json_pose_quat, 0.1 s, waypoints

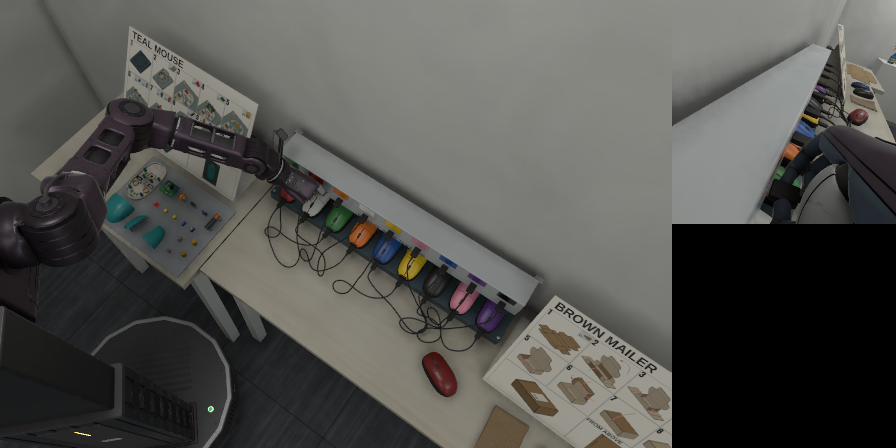R 300 -590 133, 27 -30 -92, -71 -70 2, 3, tips 12 27 90, 15 50 92, 5 36 54, -8 34 49, -16 29 49. Base. Camera -352 -513 1293, 43 -9 -90, -16 -99 2
{"arm": {"position": [0.300, -0.590, 0.133], "rotation": [0.091, 0.904, -0.375, 0.185], "gripper": 0.003, "thumb": [0.012, 0.027, 0.090], "index": [0.015, 0.050, 0.092], "middle": [0.005, 0.036, 0.054], "ring": [-0.008, 0.034, 0.049], "little": [-0.016, 0.029, 0.049]}, "base": [0.000, 0.000, 0.000]}

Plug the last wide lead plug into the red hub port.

{"arm": {"position": [0.305, -0.594, 0.134], "rotation": [0.097, 0.895, -0.397, 0.181], "gripper": 0.000, "thumb": [0.018, 0.050, 0.075], "index": [0.020, 0.028, 0.075], "little": [-0.015, 0.029, 0.049]}}
